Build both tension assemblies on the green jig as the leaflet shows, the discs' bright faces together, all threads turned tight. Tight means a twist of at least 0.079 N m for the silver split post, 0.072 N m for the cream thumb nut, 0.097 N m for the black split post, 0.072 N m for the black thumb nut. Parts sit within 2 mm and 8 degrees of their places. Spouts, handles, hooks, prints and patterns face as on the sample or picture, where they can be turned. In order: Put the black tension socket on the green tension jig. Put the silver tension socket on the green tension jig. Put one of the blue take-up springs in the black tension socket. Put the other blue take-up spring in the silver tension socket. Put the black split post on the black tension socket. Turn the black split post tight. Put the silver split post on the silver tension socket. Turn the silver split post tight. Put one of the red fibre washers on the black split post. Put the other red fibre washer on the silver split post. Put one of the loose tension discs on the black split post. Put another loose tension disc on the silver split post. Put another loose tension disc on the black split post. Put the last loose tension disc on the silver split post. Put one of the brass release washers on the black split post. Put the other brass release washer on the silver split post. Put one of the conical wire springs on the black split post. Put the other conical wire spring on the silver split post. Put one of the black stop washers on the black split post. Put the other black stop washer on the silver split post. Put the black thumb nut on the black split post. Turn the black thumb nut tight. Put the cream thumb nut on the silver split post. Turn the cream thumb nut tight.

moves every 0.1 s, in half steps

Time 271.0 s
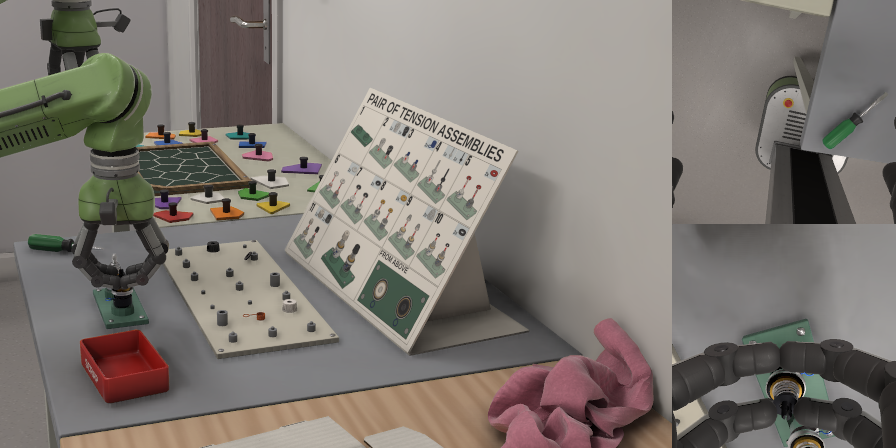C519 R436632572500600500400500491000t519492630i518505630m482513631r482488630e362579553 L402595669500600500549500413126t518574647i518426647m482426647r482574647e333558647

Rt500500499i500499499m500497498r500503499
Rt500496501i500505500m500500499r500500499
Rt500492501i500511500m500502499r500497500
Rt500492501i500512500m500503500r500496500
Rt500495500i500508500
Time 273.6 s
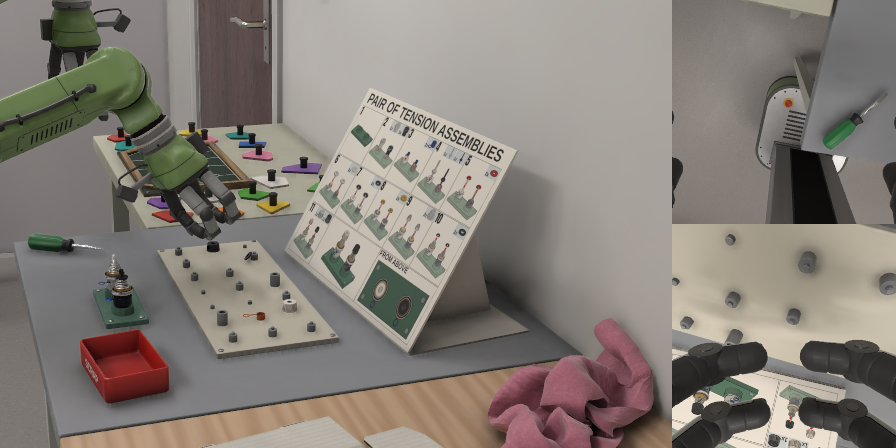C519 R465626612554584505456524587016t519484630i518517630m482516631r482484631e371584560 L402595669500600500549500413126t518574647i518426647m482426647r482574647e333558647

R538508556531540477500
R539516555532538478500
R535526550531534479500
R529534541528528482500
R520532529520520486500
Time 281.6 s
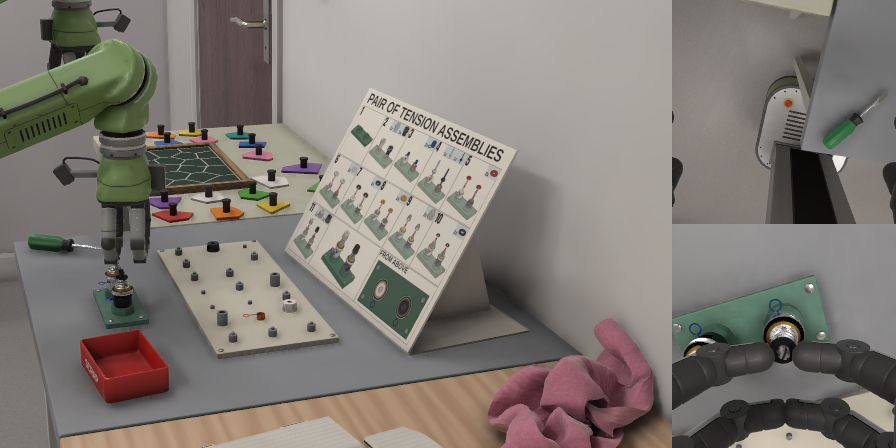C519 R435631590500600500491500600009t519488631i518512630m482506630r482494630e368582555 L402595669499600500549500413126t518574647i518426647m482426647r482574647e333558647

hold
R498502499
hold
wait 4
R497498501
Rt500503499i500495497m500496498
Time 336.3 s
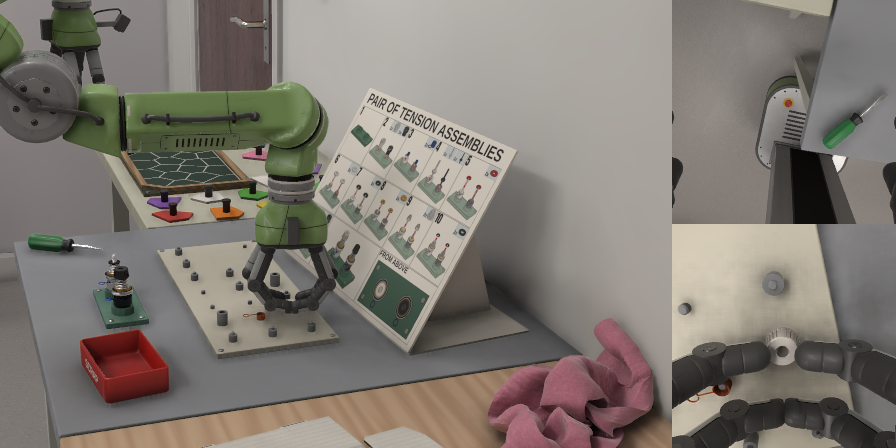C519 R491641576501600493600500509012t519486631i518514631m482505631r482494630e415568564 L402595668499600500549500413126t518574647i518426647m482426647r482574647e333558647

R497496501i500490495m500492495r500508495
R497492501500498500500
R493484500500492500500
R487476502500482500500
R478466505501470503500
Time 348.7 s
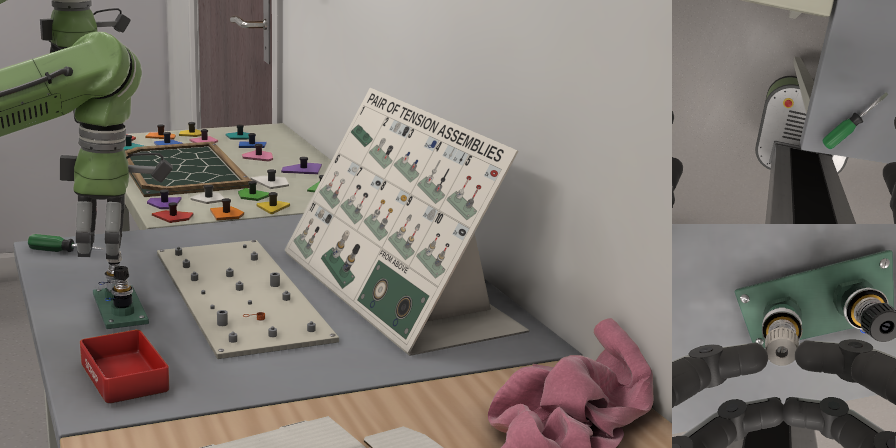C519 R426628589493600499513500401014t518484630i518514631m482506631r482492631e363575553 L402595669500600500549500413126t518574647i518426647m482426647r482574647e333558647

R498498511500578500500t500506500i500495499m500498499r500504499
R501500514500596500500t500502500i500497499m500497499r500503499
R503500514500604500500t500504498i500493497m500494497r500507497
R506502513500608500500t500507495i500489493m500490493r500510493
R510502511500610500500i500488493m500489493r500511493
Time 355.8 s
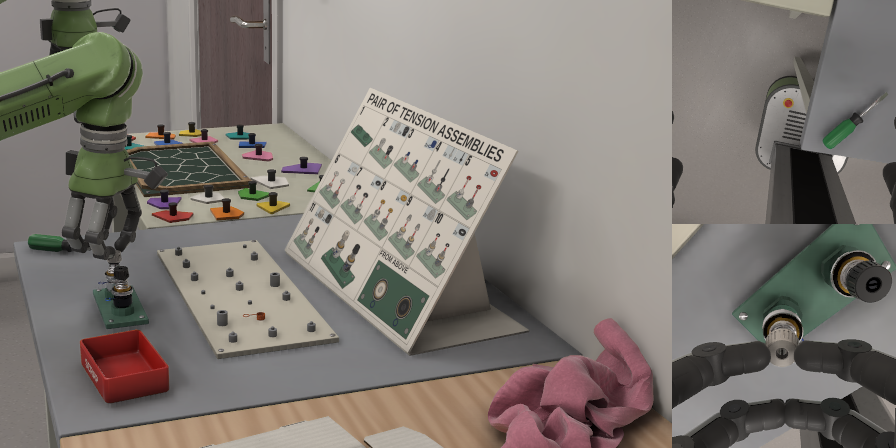C519 R426628592493600503460500409012t519486631i518514631m482506630r482494630e364577553 L402595669500600500549500413126t518574647i518426647m482426647r482574647e333558647

R506500513500610500500t500506497i500490495m500493496r500507496
R509500512500610500500t500507496i500489494r500508495
R511500509500610500500i500488494m500492495r500509495
R513500506500608500500
R515500502501608498500
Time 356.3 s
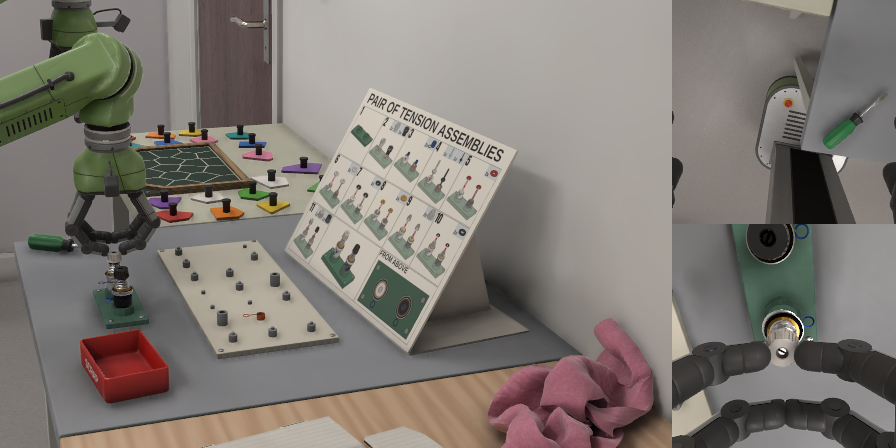C519 R429628594498600507403500474011t519486631i518514631m482506630r482494630e364581554 L402595669500600500549500413126t518574647i518426647m482426647r482574647e333558647

R516500500501610498500
R515500498500610500500
R515500495502610501500
R512500491500610500500
R512500488500610500500
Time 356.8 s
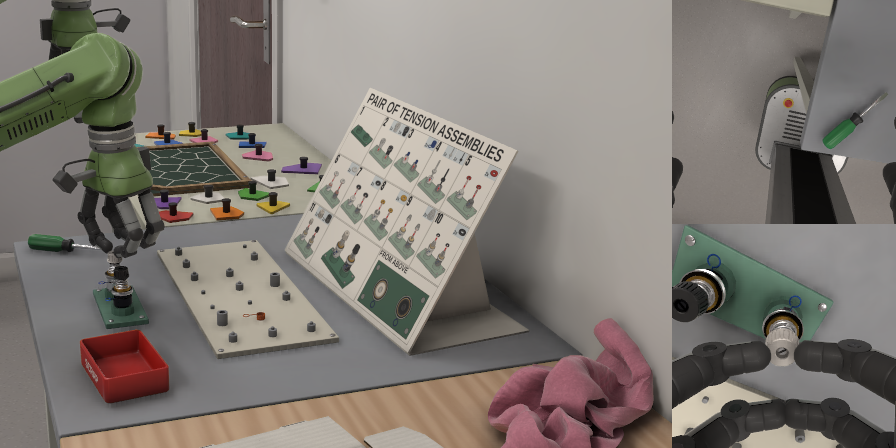C519 R434628593505600505432500573011t519486631i518513631m482506630r482494630e365583554 L402595669500600500549500413126t518574647i518426647m482426647r482574647e333558647

R508500486500610500500
R505500484501610498500
R502500485501608498500
R499500483500608500500
R496500483500602500500
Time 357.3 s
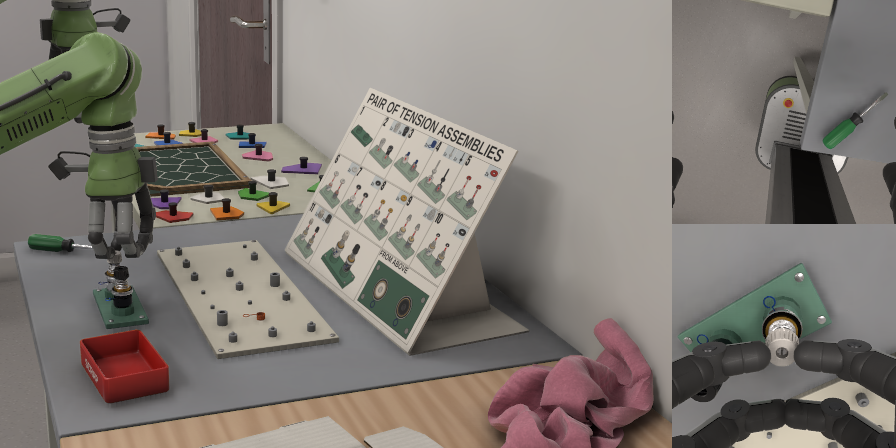C519 R435628589507600498523500597011t519486631i518513631m482506630r482494630e365584554 L402595669500600500549500413126t518574647i518426647m482426647r482574647e333558647

R497500486500592500500
R495500490500568500500
R497500493500544500500
R497500498500522500500
hold
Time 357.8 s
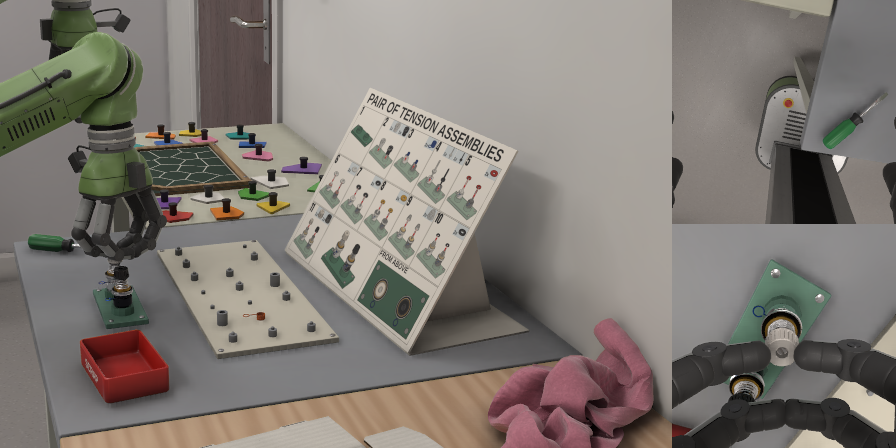C519 R434628587506600495563500577011t519486631i518513631m482506630r482494630e365585554 L402595669500600500549500413126t518574647i518426647m482426647r482574647e333558647

hold
hold
R498500499500496500500t500504498i500493497m500495498r500505498
R500500500500494500500t500500501i500499500m500499500r500501500
R500500500501484498500t500499500i500501500m500501500r500499500
R501500503501470498500t500498500i500502500m500502500r500498500
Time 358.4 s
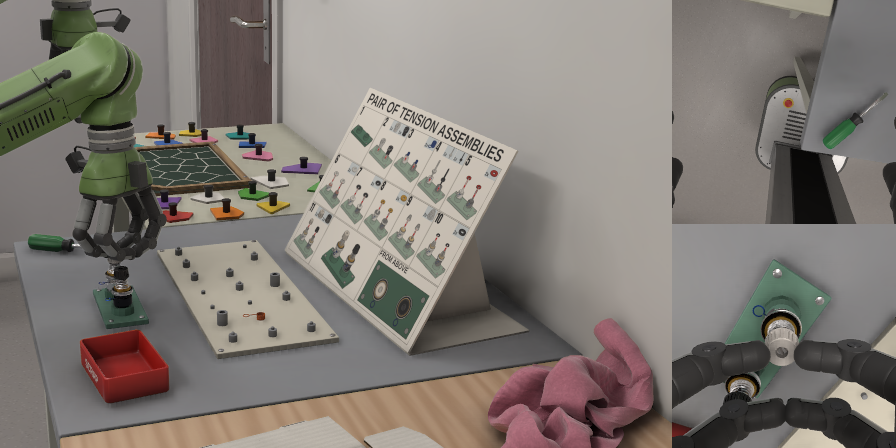C519 R435628588507600496556499583012t519485631i518514631m482507630r482493631e365585554 L402595669500600500549500413126t518574647i518426647m482426647r482574647e333558647

R501500506500444500500t500497500i500503500m500502499r500498499
R503500511500420500500t500497500i500504500m500503500r500497500
R502500513500404500500t500496500i500505500m500509500r500490500
R498498515500396500500t500499499i500502499
R495498516500390500500
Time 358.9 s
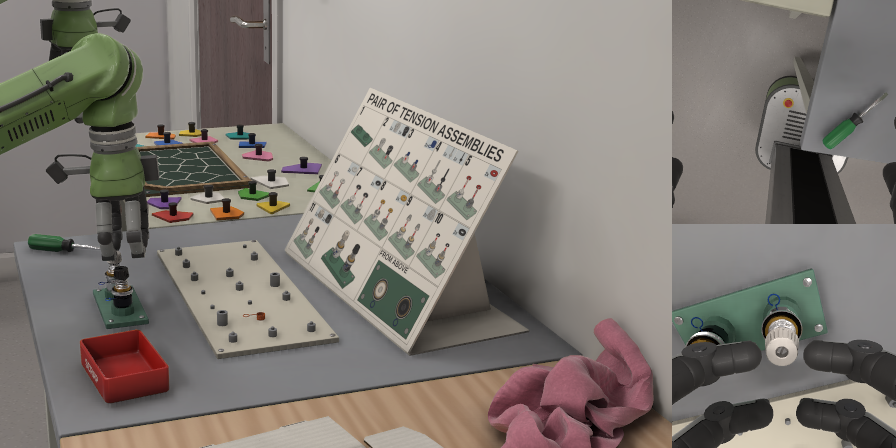C519 R435628591507600502481500598021t519481631i518518631m482515630r482484630e365584554 L402595669499600500549500413126t518574647i518426647m482426647r482574647e333558647

R493498515500388500500
R490498513501388498500
R487500511501390498500m500501500
R485500509500390500500
R484498507500390500500
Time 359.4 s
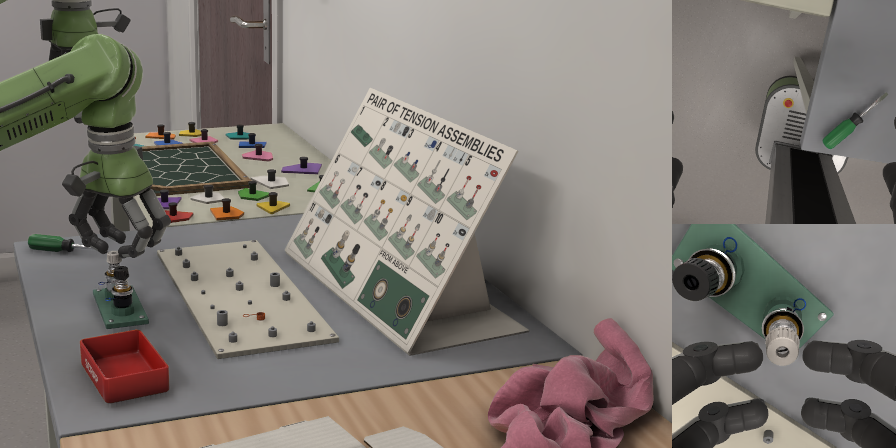C519 R432628594502600507407500537020t519482630i518518630m482517630r482483630e365583554 L402595669499600500549500413126t518574647i518426647m482426647r482574647e333558647

R482498503500390500500
R479500499500390500500
R482500496500388500500
R484500492500388500500
R486498489501390498500
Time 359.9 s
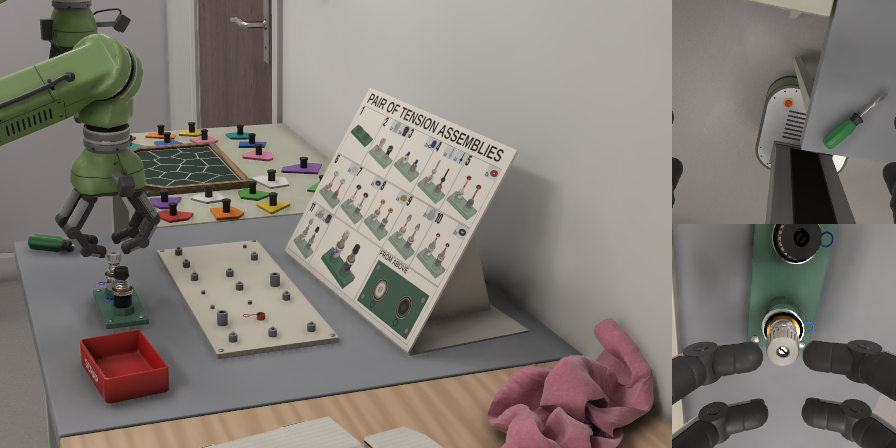C519 R428628594496600506413500450020t519482630i518518630m482518630r482483630e364580554 L402595669499600500549500413126t518574647i518426647m482426647r482574647e333558647

R487498487501390498500
R489498487500390500500
R492498486498390499500
R496500483500396500500
R498500485500406500500
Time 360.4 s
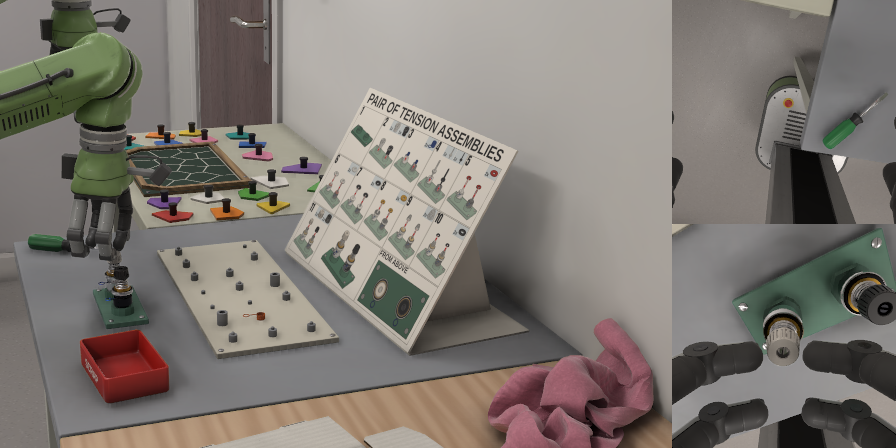C519 R426628590493600500502500400020t519482630i518518630m482518630r482483630e364576553 L402595669499600500549500413126t518574647i518426647m482426647r482574647e333558647

R500500488500432500500
R500498493500456500500
R499498497500478500500
hold
hold
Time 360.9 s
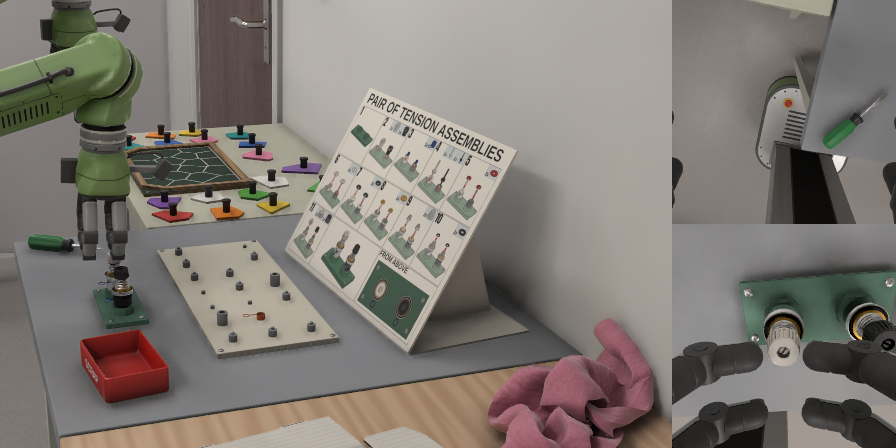C519 R426628589493600498530500405020t519482630i518518630m482518630r482483630e364574553 L402595669499600500549500413126t518574647i518426647m482426647r482574647e333558647

hold
R498500499500502500500t500505500i500495500m500496500r500505500
hold
R498498499500504500500i500495500m500496500
R498498499t499503500i500495500m500496500r500505500
R498498499501504498500t499498500i500500499m500496500r500505500
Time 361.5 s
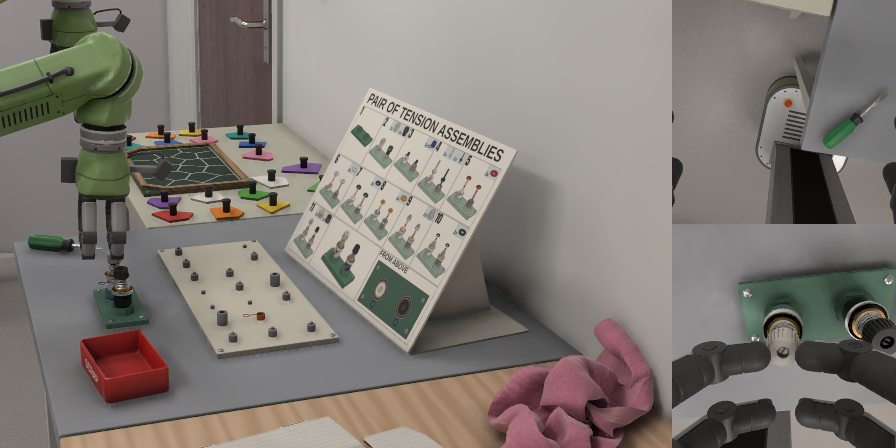C519 R426628589493600498528500404012t519486631i518514631m482514630r482487630e364574553 L402595669500600500549500413126t518574647i518426647m482426647r482574647e333558647

R498500499501504498500i500500499m500496501
R497500501500506500500m500495500r500505500
R497500501500510500500i500501500m500495500r500505500
R496500502500518500500m500495500
R498500503500530500500t500503499i500497499m500498498r500502498
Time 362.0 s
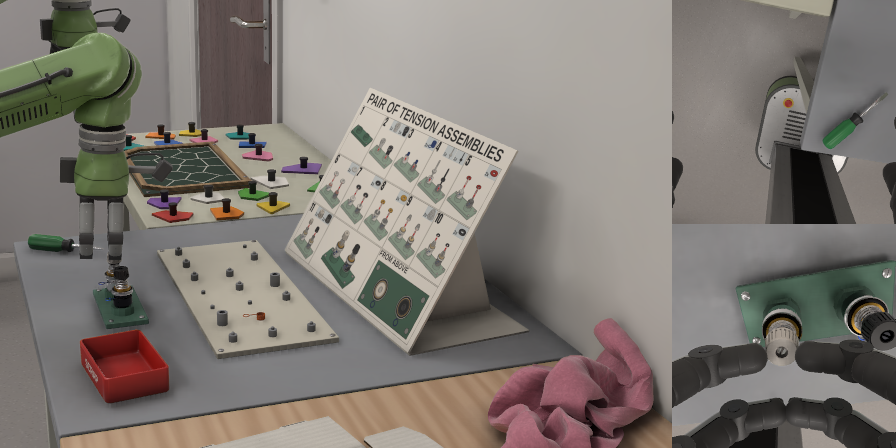C519 R426628589493600498519500402014t518484630i518514630m482507631r482494631e363575553 L402595669500600500549500413126t518574647i518426647m482426647r482574647e333558647

R498498508500554500500t500506498i500493497m500494496r500505496
R500498512500578500500t500506501i500496501m500497500r500502500
R501500514500596500500t500502499i500498499m500497499r500502499
R503500514500606500500t501504497i500493496m500494497r500506497
R506502513500608500500t501506495i500489493m500490493r500511493
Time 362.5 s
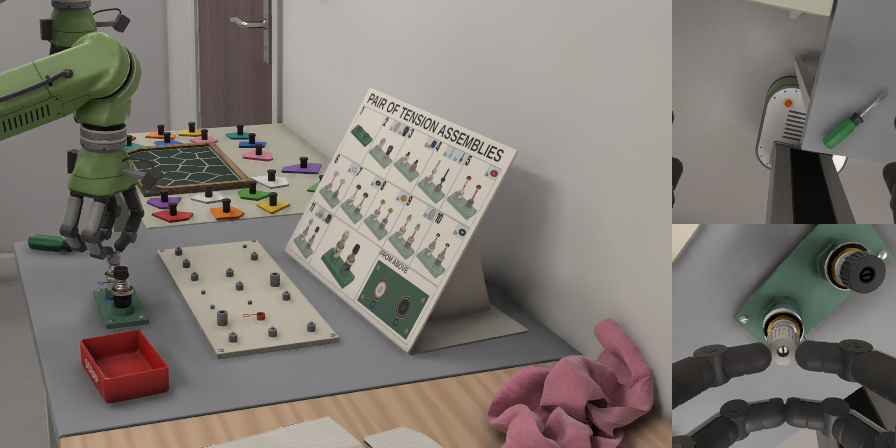C519 R427628592494600503451500413012t518486631i518514631m482506631r482494630e364578553 L402595669500600500549500413126t518574647i518426647m482426647r482574647e333558647

R510500511500610500500t500507496
R511500509502610501500t500508496i500488494m500489494r500511494
R513500506503610499500
R515500502500610500500
R514500499500610500500
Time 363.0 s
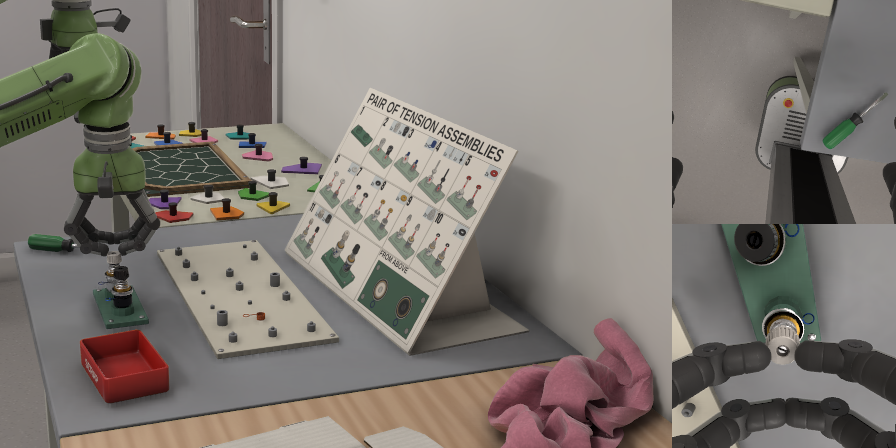C519 R430628595500600507400500494012t519486631i518514631m482506631r482495630e364581554 L402595669500600500549500413126t518574647i518426647m482426647r482574647e333558647

R514500497500610500500
R513500494500610500500
R512500491500610500500
R510500487500610500500
R507500485501610498500
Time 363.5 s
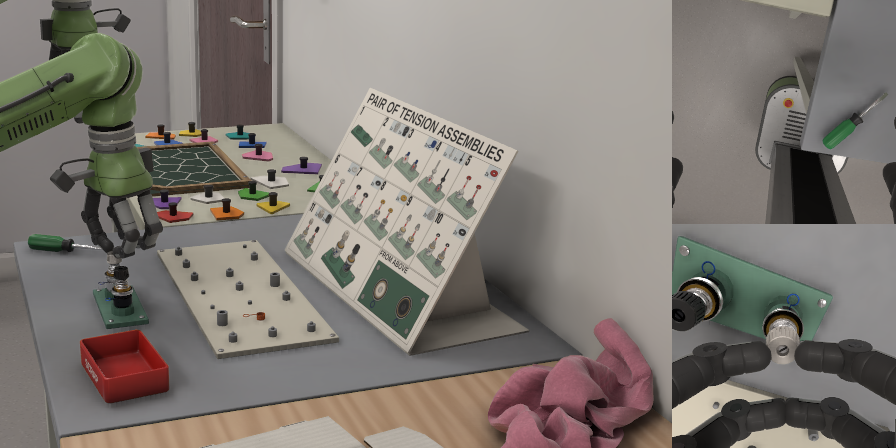C519 R434628593506600504440500580012t519486631i518514631m482506631r482495630e365583554 L402595669499600500549500413126t518574647i518426647m482426647r482574647e333558647

R505500484501608498500
R502500485500608500500
R499502483502608501500
R496502483500604500500
R494500487500592500500
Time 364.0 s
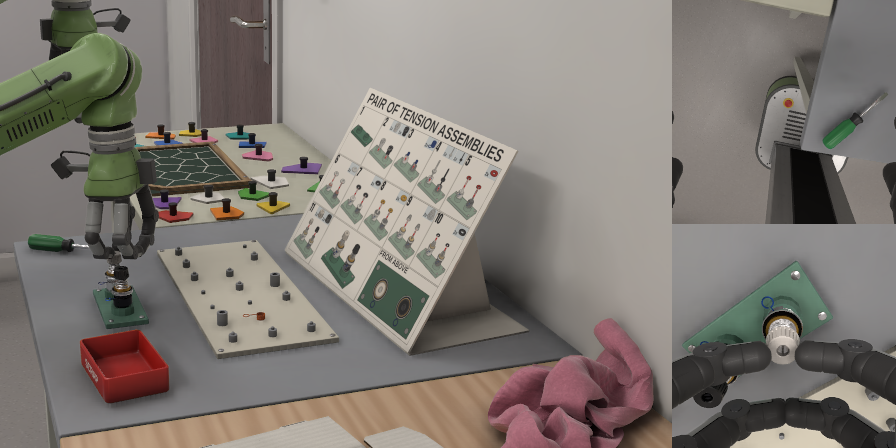C519 R435628589507600498532500595012t519486631i518514631m482506631r482495630e365585554 L402595669500600500549500413126t518574647i518426647m482426647r482574647e333558647

R494500491500568500500
R495502492501542498500
R498502496500520500500
hold
hold
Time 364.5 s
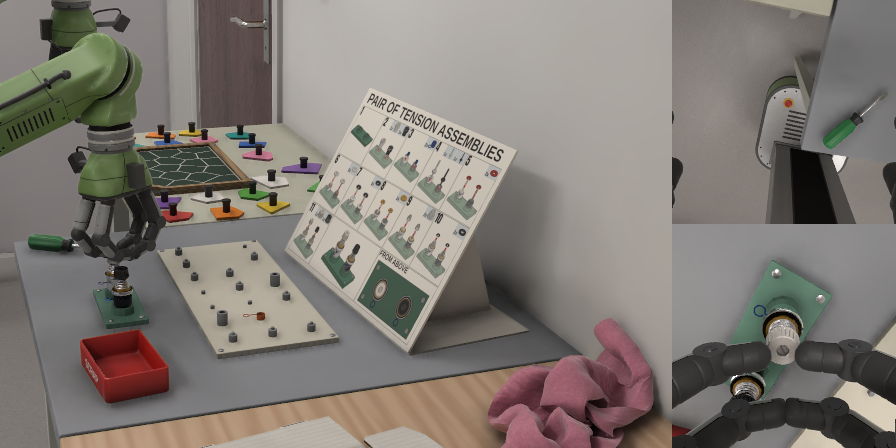C519 R434628587506600496563500578012t519486631i518514631m482506631r482495630e365585554 L402595669500600500549500413126t518574647i518426647m482426647r482574647e333558647

R500500500500500500500
hold
Ri501488493
Ri501488493
R498500499500500500500i501488493
Ri501488493
Ri501488493
Rm500490493r500510493
Rm500491494r500509494
R500500500500498500500t500504498i500494497m500496497r500504497
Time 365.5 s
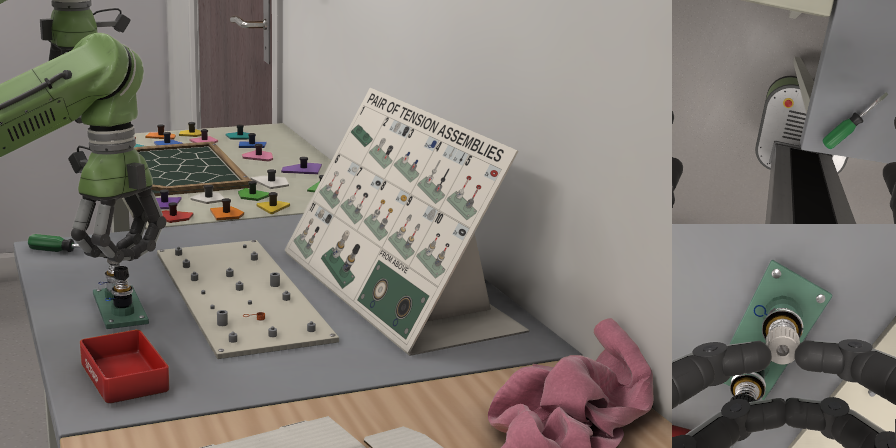C519 R434628587505600496564500577012t519486631i518514631m482506630r482495630e365585554 L402595669500600500549500413126t518574647i518426647m482426647r482574647e333558647

R499500502499496497500t500499500i500499500m500502500r500498500
R499500502499488497500i500501500m500503500r500497500
R499502502501476498500t500498500i500502500m500503500r500497500
R501500506500456500500t500497500i500503500m500503500r500497500
R502500508500430500500t500496500i500504500m500504500r500496500
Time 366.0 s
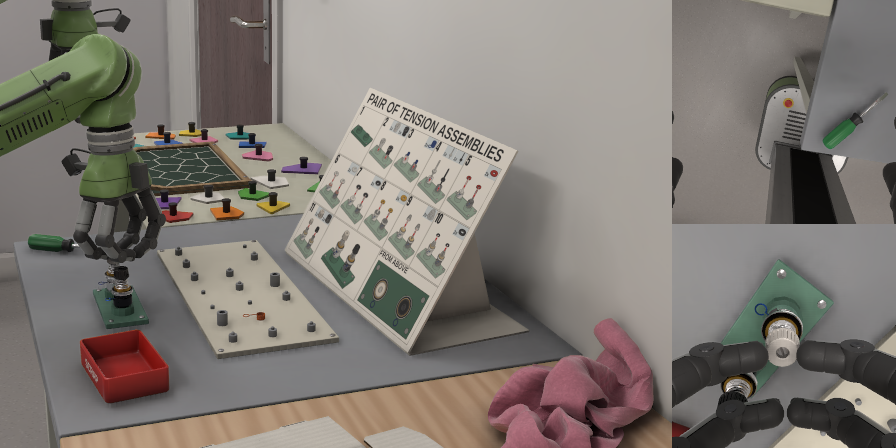C519 R435629588507600497548499588015t519484631i518515631m482509630r482491630e365585554 L402595669500600500549500413126t518574647i518426647m482426647r482574647e333558647

R502498513500408500500t500496500i500505500m500510500r500490500
R501498514500396500500t500499500i500503500m500508500
R498498515500392500500i500500499
R493500515500390500500i500499500
R489500514500388500500i500499500r500499500
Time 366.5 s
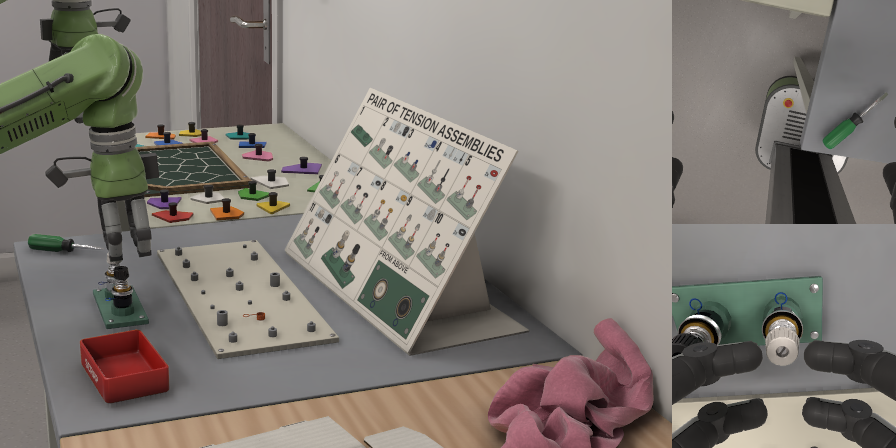C519 R435629592507600503460500592021t519481631i518518631m482518631r482482630e365584554 L402595669499600500549500413126t518574647i518426647m482426647r482574647e333558647

R487498513501390498500
R488498509501390498500t500501500m500499500r500501500
R484500507500390500500
R482500503498390499500
R481498500500388500500
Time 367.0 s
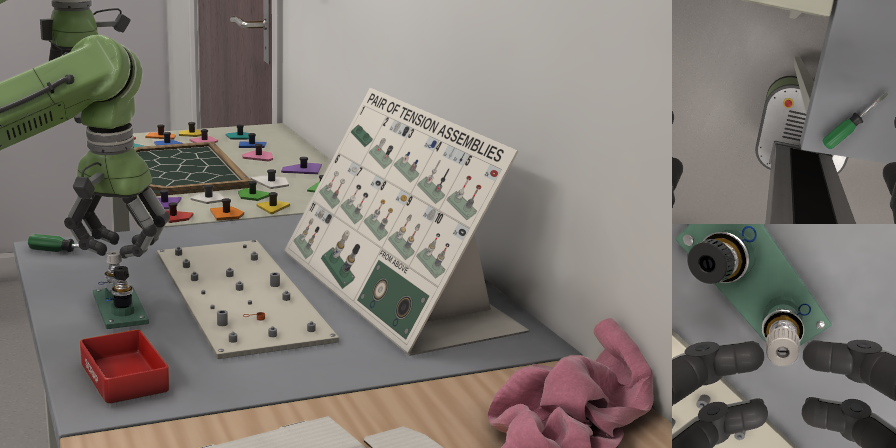C519 R431629595501600507401500516020t519482631i518518631m482518631r482482630e364582554 L402595669499600500549500413126t518574647i518426647m482426647r482574647e333558647

R482498498500390500500
R483498494500390500500
R485500491500388500500
R487500487500388500500
R489500487500390500500
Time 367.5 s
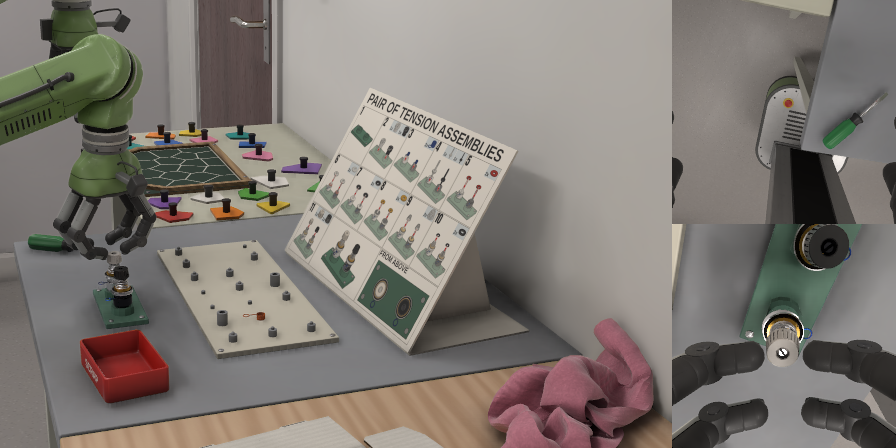C519 R427629593494600505434500425020t519482631i518518631m482517631r482483630e364579553 L402595669499600500549500413126t518574647i518426647m482426647r482574647e333558647

R491500485500390500500
R493498484500394500500
R498498485500402500500
R498500487500422500500
R498500492500446500500
